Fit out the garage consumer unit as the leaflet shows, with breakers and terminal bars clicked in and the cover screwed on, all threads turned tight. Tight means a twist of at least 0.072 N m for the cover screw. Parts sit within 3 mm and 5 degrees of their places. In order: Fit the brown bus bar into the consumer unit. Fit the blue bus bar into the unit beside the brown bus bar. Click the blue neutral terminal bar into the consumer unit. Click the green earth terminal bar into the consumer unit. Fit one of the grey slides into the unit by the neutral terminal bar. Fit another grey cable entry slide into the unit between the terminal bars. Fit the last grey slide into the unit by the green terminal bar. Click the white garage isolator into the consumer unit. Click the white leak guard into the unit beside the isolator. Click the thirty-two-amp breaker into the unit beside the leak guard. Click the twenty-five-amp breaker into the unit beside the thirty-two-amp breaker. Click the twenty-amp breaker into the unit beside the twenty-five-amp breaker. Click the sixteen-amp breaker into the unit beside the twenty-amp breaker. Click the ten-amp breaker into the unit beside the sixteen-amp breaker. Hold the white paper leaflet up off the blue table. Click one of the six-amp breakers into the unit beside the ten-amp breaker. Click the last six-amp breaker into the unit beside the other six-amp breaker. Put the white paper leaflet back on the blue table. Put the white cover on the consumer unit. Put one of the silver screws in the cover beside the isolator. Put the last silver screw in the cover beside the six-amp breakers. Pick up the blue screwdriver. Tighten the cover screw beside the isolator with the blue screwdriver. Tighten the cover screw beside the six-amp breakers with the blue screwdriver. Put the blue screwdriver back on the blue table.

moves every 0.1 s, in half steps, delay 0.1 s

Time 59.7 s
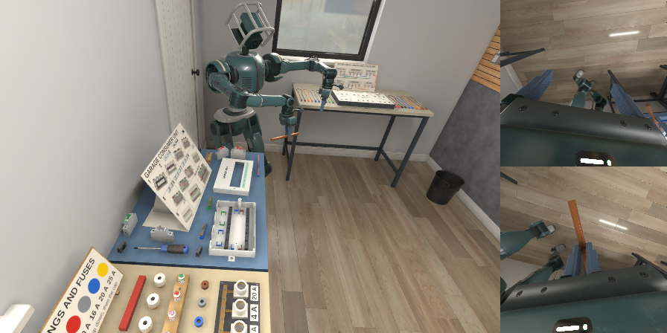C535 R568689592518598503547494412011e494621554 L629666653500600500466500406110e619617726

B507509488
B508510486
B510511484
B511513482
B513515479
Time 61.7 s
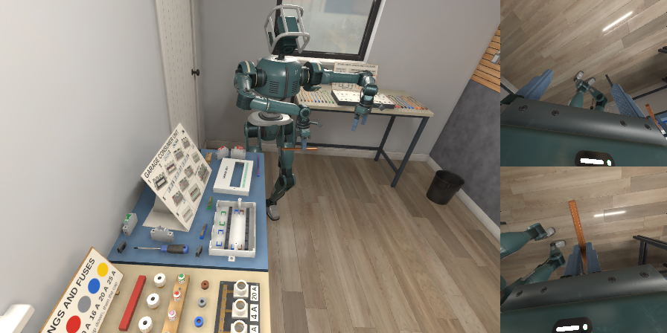C535 R585689553517598495504494400011e502621552 L667666581500600500429500430110e691617649

B531534451
B532534450
B533535448
B533535448
B534536447
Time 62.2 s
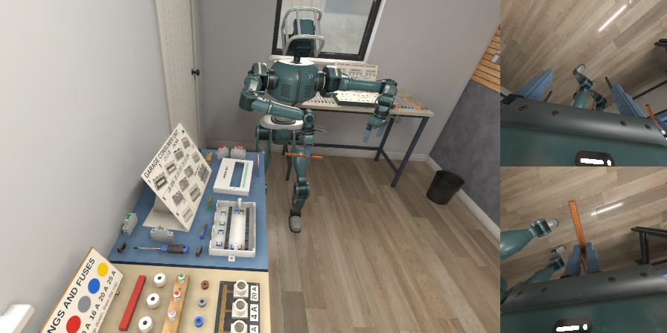C535 R587689533516598491482494402011e505621549 L673666543500600500415500447110e709617608

B534536447
B535537446
B535537446
B535538445
B536538443
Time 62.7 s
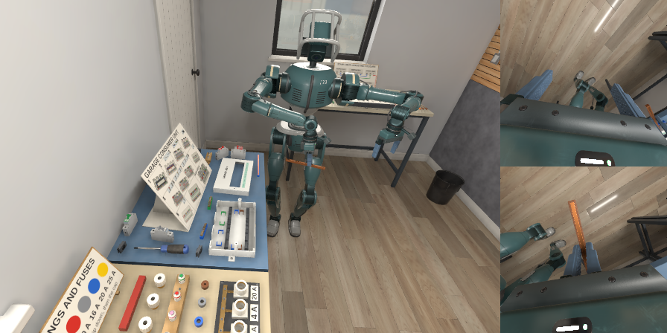C535 R584689513514598488462494408011e508621546 L671666505500600500406500466110e720617561

B536538443
B536539443
B536539443
B537539443
B536538444
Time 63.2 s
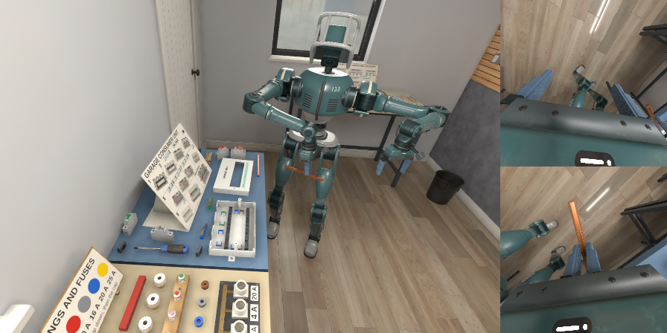C535 R578689495511598486444494417011e510621542 L661666470500600500401500485110e719617510

B536538445
B536538443
B535537444
B535537446
B535538446
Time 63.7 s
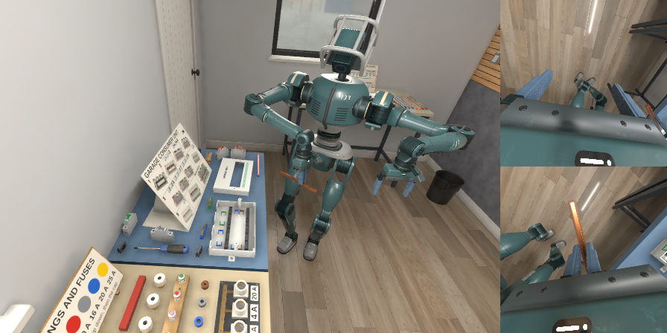C535 R567689477508598484428494431011e510621538 L643666435500600500400500507110e709617462

B534537446
B533536447
B533535448
B533534450
B532534450
